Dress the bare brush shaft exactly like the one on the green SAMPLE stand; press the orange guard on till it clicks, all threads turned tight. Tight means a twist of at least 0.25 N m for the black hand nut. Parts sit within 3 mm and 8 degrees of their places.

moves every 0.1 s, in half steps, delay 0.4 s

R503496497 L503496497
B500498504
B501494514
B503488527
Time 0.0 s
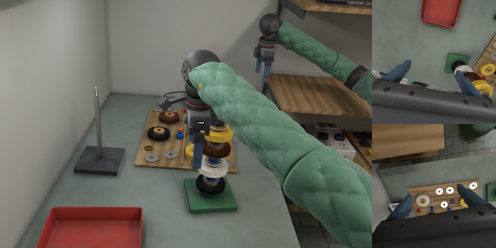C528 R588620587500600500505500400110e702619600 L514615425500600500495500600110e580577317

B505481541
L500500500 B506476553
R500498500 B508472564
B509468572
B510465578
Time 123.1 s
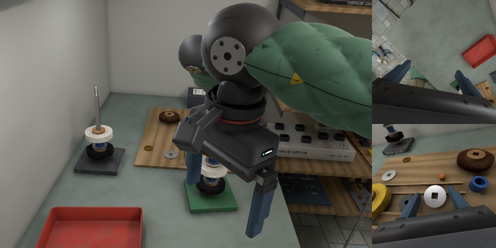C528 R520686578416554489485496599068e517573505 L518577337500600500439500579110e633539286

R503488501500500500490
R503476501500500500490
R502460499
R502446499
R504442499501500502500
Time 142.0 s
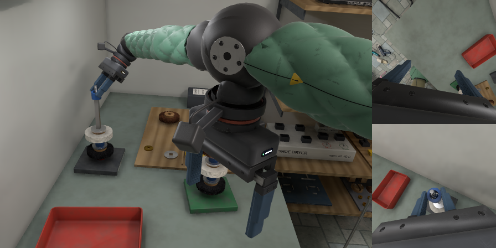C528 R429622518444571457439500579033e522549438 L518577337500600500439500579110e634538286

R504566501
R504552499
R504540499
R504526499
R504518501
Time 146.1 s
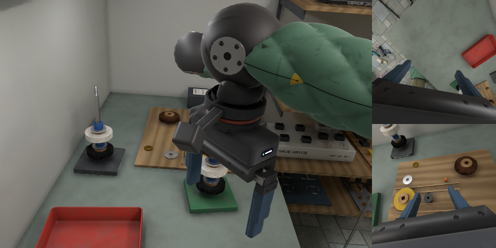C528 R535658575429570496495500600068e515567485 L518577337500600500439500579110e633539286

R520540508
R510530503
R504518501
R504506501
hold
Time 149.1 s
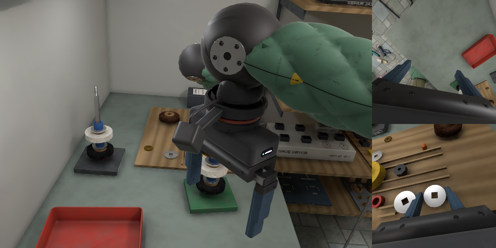C528 R550687584430571503504500600054e518580506 L518577337500600500439500579110e633539286

R502464499
hold
R503494501
hold
hold
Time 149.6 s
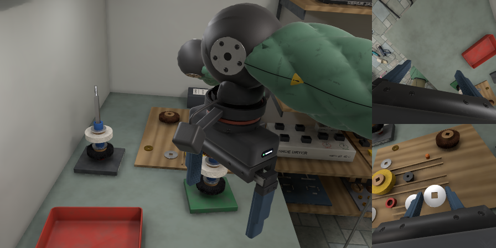C528 R550675583430571503504500600054e517576502 L518577337500600500439500579110e633539286

R501474497
R496450495
R483428489500498500500e493476443
R468418481e490466423
R448414471501496502500e490458402
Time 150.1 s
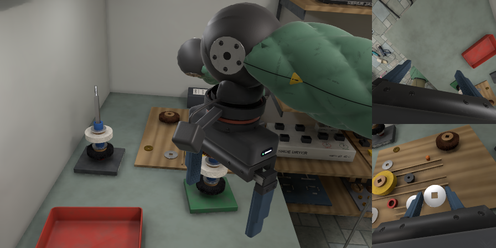C528 R550672584430571503504500600054e516574501 L518577337500600500439500579110e633539286

R435420463e496454398
R422430459
R417436457500498500500
R414438453500496500500
R414442453
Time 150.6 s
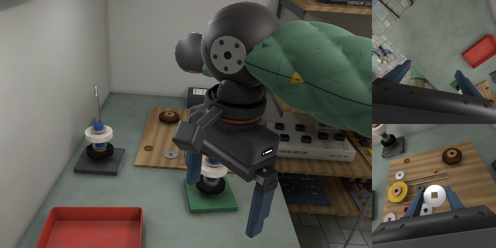C528 R540654578430571502502500600054e515565483 L518577337500600500439500579110e633539286

R414442453501496502500
R414442453e519470402
R414444453501496502500
R414442453
R417444455500498500500
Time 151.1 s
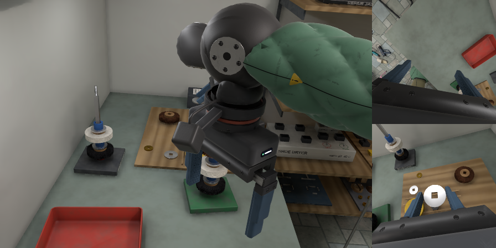C528 R517639566430571500500500600054e517552458 L518577337500600500439500579110e633539286

R416442453500496500500
R414442451
R414442453501496502500
R414440453
R412440452501496502500e524492445
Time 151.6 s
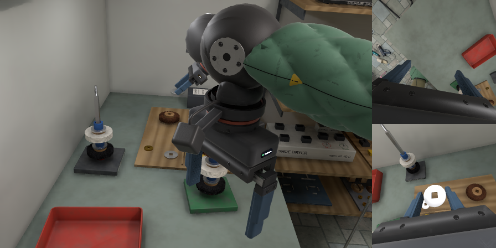C528 R495625554430571498497500600054e523543439 L518577337500600500439500579110e633539286

R416442453e522494452
R417442455500496500500e520492459
R414442453e517494464
R412446452e514502468
R410450448499498503500
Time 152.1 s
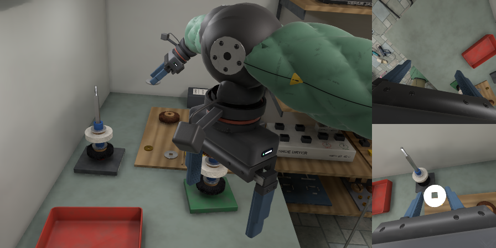C528 R472611542429571496494500600054e530537426 L518577337500600500439500579110e633539286

R411456450
R411468450501496502500
R416482453
R424502458
R437518465
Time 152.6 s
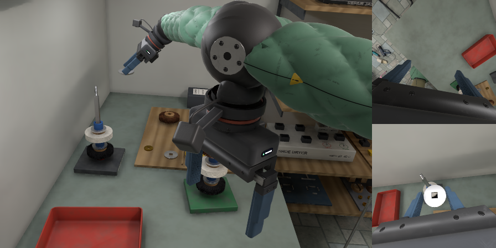C528 R450600531429571494492500600054e533534420 L518577337500600500439500579110e633538286

R461532478
R482534489
R494532496
R502522499
R506510498
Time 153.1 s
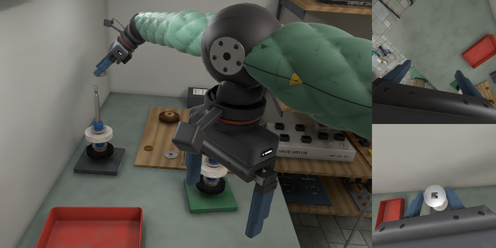C528 R430601519430571493490500600054e533539417 L518577337500600500439500579110e633538286

R506500500
hold
hold
R503504501499500498500
R503514501
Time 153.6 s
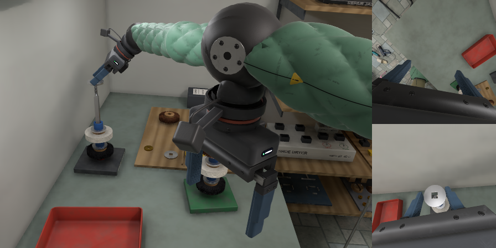C528 R429607519429570493490500600054e532543417 L518577337500600500439500579110e633538286

R502522499
R504524499
R504528499
R504530501
R504532499
R504532501
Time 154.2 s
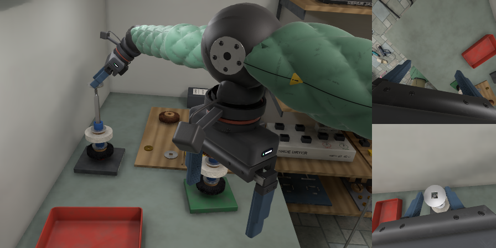C528 R428611519430571493490500600054e531545417 L518577337500600500439500579110e633538286

R504534501
R504538501
R504550499
R502564499
R503570501
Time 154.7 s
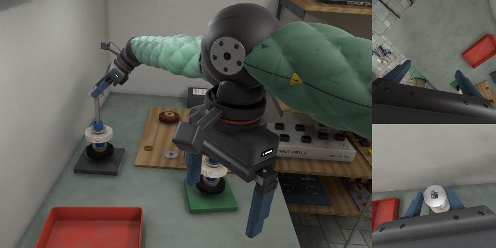C528 R429620519430571493490500600054e530551418 L518577337500600500439500579110e633538286

R503566501e490548508
R504556501
R504546499
R504530499
R504518499
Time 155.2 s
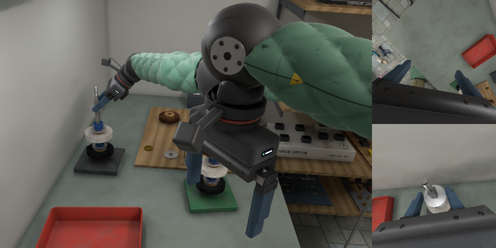C528 R428636519430571493490500600054e528560419 L518577337500600500439500579110e633538286

R504506499
hold
hold
hold
R503498501500500500513
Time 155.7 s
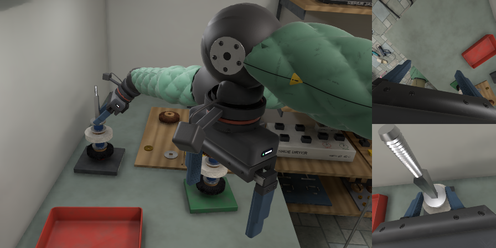C528 R428646519430571493490500600054e527565419 L518577337500600500439500579110e633538286

hold
hold
hold
R506492500
R522478501
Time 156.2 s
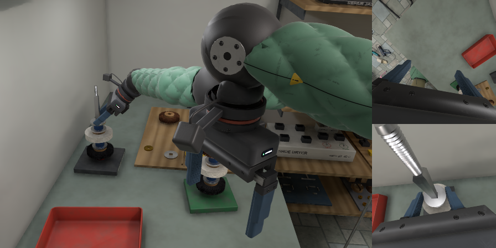C528 R429646519430571493490500600054e527565419 L518577337500600500439500579110e633538286

R537460502
R554442505
R566432513500500500540
R572428530500500500540
R572426549500500500540
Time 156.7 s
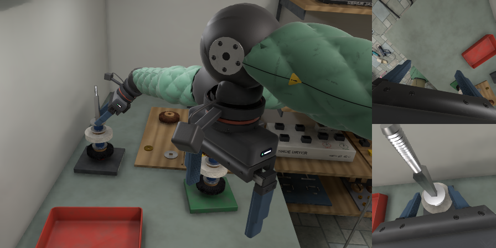C528 R431644519430571493490500600067e527564419 L518577337500600500439500579110e633538286

R566432568500500500537
R561440580499498498500
R557450591
R553458594500498500500
R555472598
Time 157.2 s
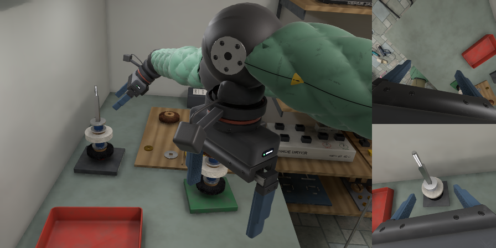C528 R447627527429571494491500600105e530554417 L518577337500600500439500579110e633538286

R557484599500498500500
R555500599
R555512599500498500500
R555528598
R553538594501498502500
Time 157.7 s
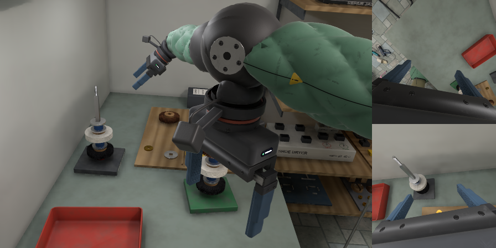C528 R462618553430571492489500599110e523547438 L518577337500600500439500579110e633538286

R550550589
R548558585500498500500
R547566581500498500500
R543568576500498500500
R542576572500498500500
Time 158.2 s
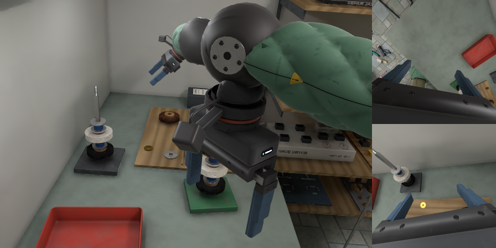C528 R475626577430571491487500599110e517552462 L518577337500600500439500579110e633538286

R539578569
R539582563
R534582556
R528576543500498500500
R522570533
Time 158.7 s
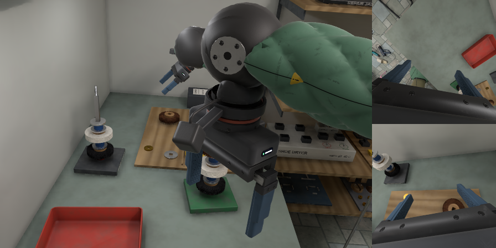C528 R485646597430571489485500599110e515564486 L518577337500600500439500579110e634539285

R513558521
R511548513
R508534506
R505526502
R503512501
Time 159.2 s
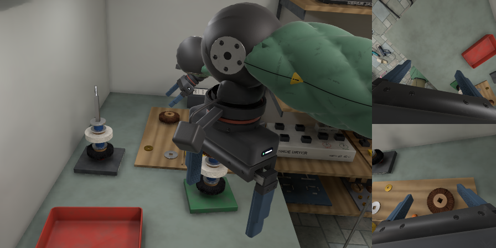C528 R491666608430571488484500599110e516574501 L518577337500600500439500579110e634539285

hold
hold
hold
R500514500
R497534499
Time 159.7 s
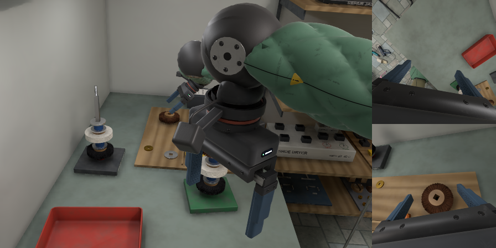C528 R491672609430571489484500599110e517577504 L518577337500600500439500579110e634539285

R500542500
R502538499
R502532499
R504524499
R504516499
R504510499
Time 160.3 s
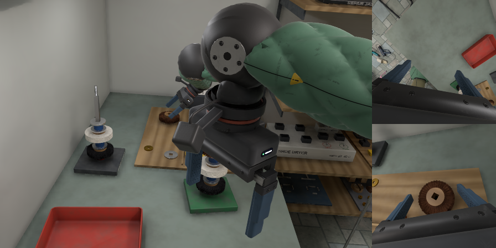C528 R491680609430571489484500599110e518580506 L518577337500600500439500579110e633539285

hold
hold
R503496501500500500460
R503496501500500500460
R502496499500500500460
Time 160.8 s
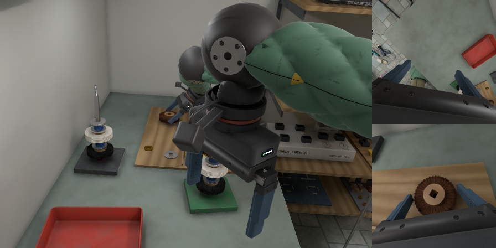C528 R491685609430571489484500599110e518582507 L518577337500600500439500579110e634539285

R502496499500500500460
R502494499500500500490
R504482501501500502490
R504466499501500502490
R502450499
R502440499
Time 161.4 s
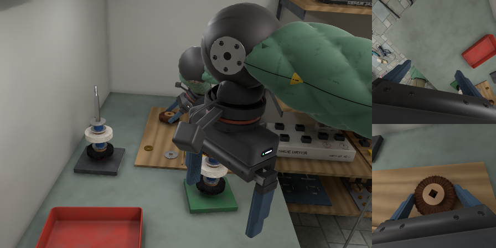C528 R491685609430571489484500599098e518582507 L518577337500600500439500579110e634539285

R502444499
R502456499
R502474499
hold
hold
